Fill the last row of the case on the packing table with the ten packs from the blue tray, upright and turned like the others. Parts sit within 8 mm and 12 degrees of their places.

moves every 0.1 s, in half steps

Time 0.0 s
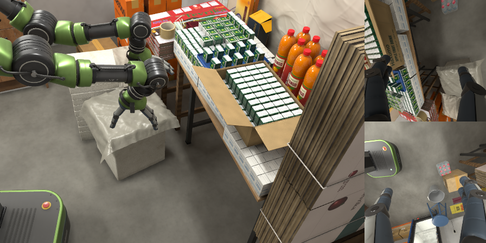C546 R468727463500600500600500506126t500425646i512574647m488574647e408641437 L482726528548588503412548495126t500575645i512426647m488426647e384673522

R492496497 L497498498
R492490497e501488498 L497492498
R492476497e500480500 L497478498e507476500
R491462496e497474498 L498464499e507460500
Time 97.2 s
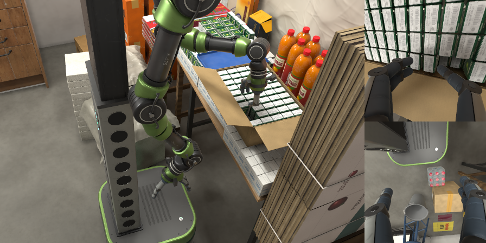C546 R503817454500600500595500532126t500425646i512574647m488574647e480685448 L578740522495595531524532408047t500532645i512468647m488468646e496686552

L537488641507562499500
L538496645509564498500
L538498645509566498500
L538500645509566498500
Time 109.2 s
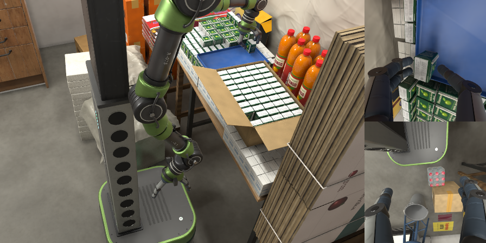C546 R503817455500600500595500532126t500425646i512574647m488574647e480685448 L598754635535593514414537464048t500533646i512468647m488468646e523669591

L484492493t500499500i500501500
L482486491t500496499i500503499m500503500
L484486493t500496500i500504500
L486486493t500498500i500502500m500502500
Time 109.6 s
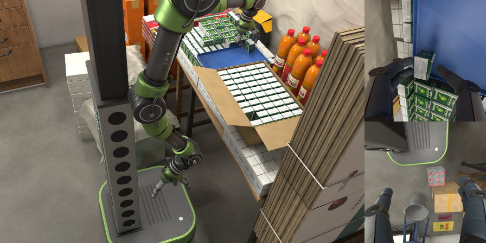C546 R503817455500600500595500532126t500425646i512574647m488574647e480685448 L595752634535593514414538464043t500530645i512470647m488470646e520672590

L486488493t500495499i500504499m500504499
Lt500491498i500507499m500507499
Li500507499
Lt500499501i500501501m500501501
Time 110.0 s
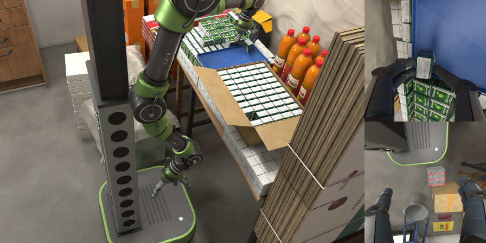C546 R503817455500600500595500532126t500425646i512574647m488574647e480685448 L594751634535593514414538464032t500523644i512475646m488475646e518674588

hold
Lt500498500i500502500m500502500
L497498500t500494498i500505498m500505498
Lt500492497i500507498m500507498
L497492500
L499462498t500493498
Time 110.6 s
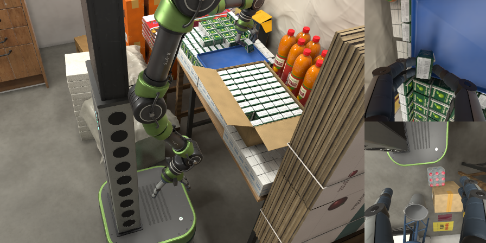C546 R503817455500600500595500532126t500425646i512574647m488574647e480685448 L594751634535593514414537464030t500522644i512476646m488475646e517674588

L499430493502498499500i500506499
L496406470505490488500
L491404437505480478500
L484430394499468474500
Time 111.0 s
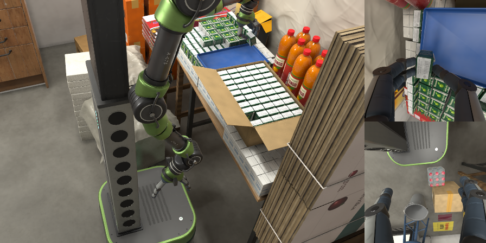C546 R503817455500600500595500532126t500425646i512574647m488574647e480685448 L594737630539590518419543460030t500522644i512476646m488476646e511679583

L482462361490458479500
L482488342481452487500
L484496338475450495500
L484500338469450503500
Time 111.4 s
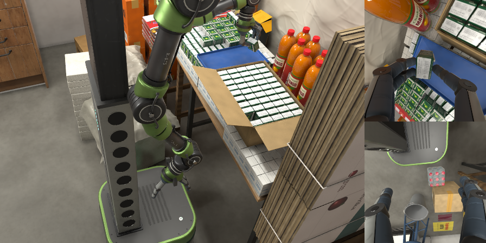C546 R502817455500600500595500532126t500425646i512574647m488574647e480685448 L591732603542588523438546437030t500522644i512476646m488476646e499685571

L484500338465450511500
L484500338466450518500
L487498338468450521500
L486500337471450522500
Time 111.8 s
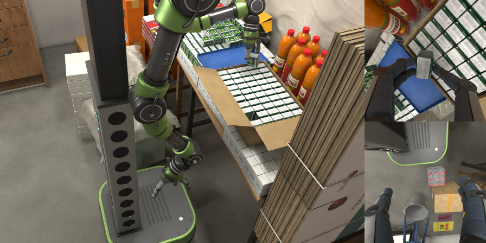C546 R503817455500600500595500532126t500425646i512574647m488574647e480685448 L588732575527595516459527413030t500522644i512476646m488476646e496687566

L484500338474450522500
L483500337477448522500
L483498337480448520500
L483500337480446514500
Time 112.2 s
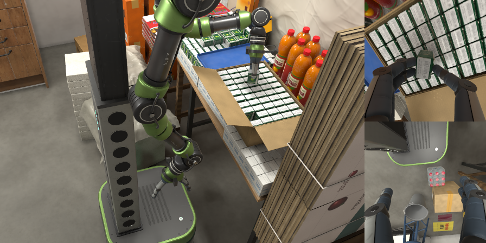C546 R503817455500600500595500532126t500425646i512574647m488574647e480685448 L586732545510599509487510401030t500522644i512476646m488476646e497687560

L481502338481446511500
L481504338481446508500
L484504344482448507500
L486504368485456504500
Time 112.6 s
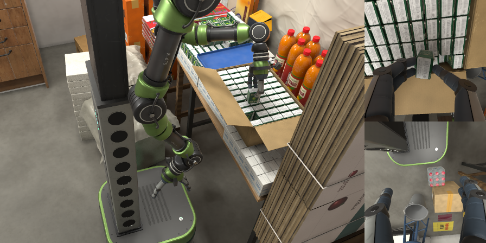C546 R503817455500600500595500532126t500425646i512574647m488574647e480685448 L583733516502600501519500402030t500522644i512476646m488476646e495687555

L489504402490468503500
L493502445493482501500
L496500477
hold
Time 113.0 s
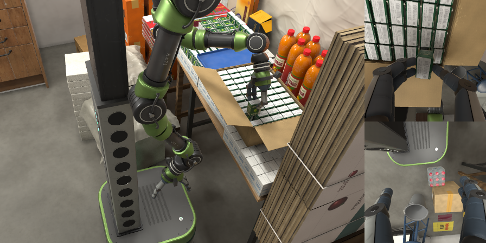C546 R503817454500600500595500532126t500425646i512574647m488574647e480685448 L581733503501600496533496406030t500522644i512476646m488476646e495687553

hold
hold
hold
L502510496511498504500
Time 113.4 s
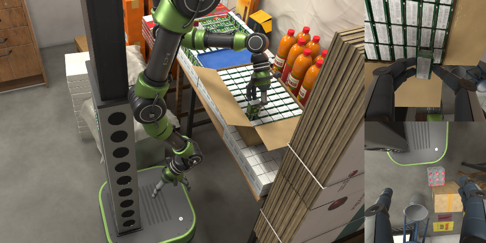C546 R503817455500600500595500532126t500425646i512574647m488574647e480685448 L581733503501600496533496406030t500522644i512476646m488476646e494687553

L504522492521496506500
L501528492519498505500
L499532496
L497540500503500500500
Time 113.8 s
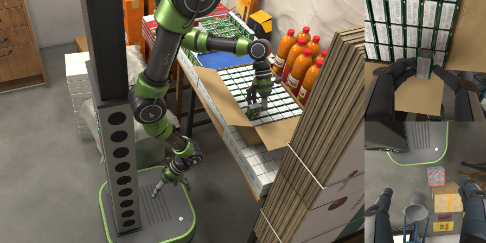C546 R503817455500600500595500532126t500425646i512574647m488574647e480685448 L582737502498600506535506406030t500522644i512476646m488476646e498686550

L498548501
L497544503
L497536503
L497522500
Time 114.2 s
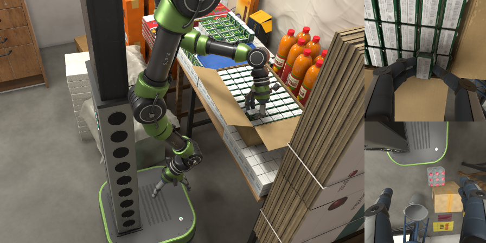C546 R503817455500600500595500532126t500425646i512574647m488574647e480685448 L582746503498600506535507406030t500522644i512476646m488476646e498686550

L497514500t500496499i500505498m500504499
Lt500499500i500502500m500501500
Lt500501500i500499500m500499500
Lt500502500i500498500m500498500
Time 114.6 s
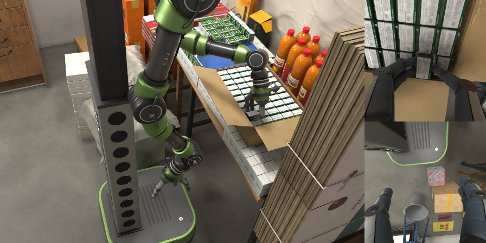C546 R503817455500600500595500532126t500425646i512574647m488574647e480685448 L582748502499600506535506406031t500522644i512475646m488475646e498686550

Lt500502500
hold
L497500500m500501500
L497492500t500503501
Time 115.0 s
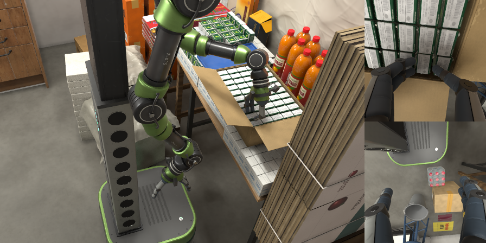C546 R503817455500600500595500532126t500425646i512574647m488574647e480685448 L582748502499600506535506406032t500522644i512474646m488473646e498686550

L497482500t500508501i500496500m500498500
L498462501t500516501i500489500m500489500
L497444503t500513501
L494424508
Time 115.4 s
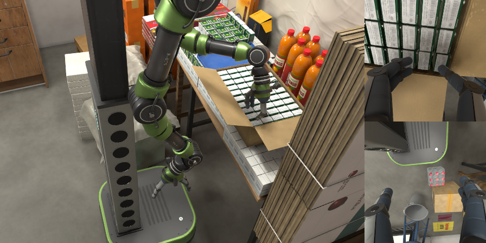C546 R503817455500600500595500532126t500425646i512574647m488574647e480685448 L582742502498600506535506406053t500536645i512466646m488466646e497686550

L489410517
L479408534i500498500
L470418549
L467442551
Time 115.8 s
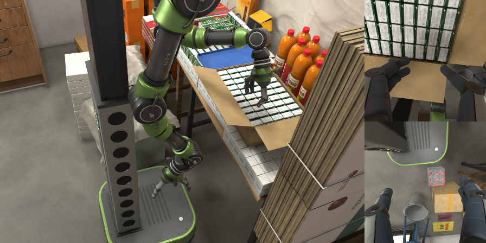C546 R503817455500600500595500532126t500425646i512574647m488574647e480685448 L579726507499600506535506406059t500538645i512462646m488463646e495687552

L470466546
L482484528
L490494513
hold
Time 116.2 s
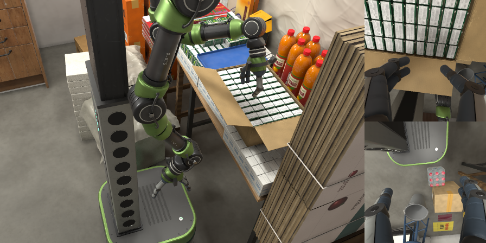C546 R503817455500600500595500532126t500425646i512574647m488574647e480685448 L575722513499600506535506406059t500538645i512462646m488463646e491688554

hold
hold
hold
hold
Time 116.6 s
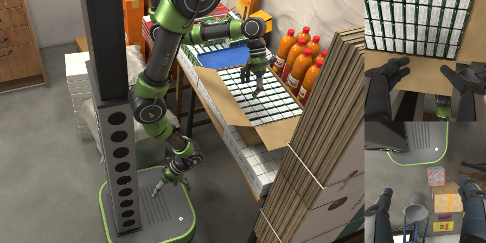C546 R503817455500600500595500532126t500425646i512574647m488574647e480685448 L575722513498600506535506406059t500538645i512462646m488463646e491688554

hold
hold
hold
hold
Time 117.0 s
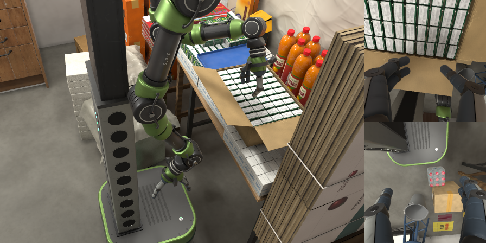C546 R503817455500600500595500532126t500425646i512574647m488574647e480685448 L575722513498600506535506406059t500538645i512462646m488463646e491688554

hold
hold
hold
hold
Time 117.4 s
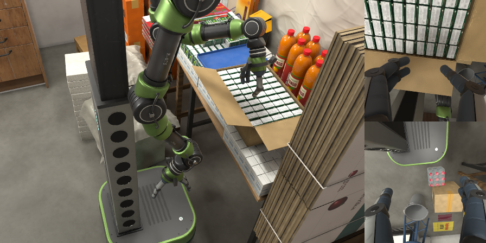C546 R503817455500600500595500532126t500425646i512574647m488574647e480685448 L575722513498600506535506406059t500538645i512462646m488463646e491688554

done
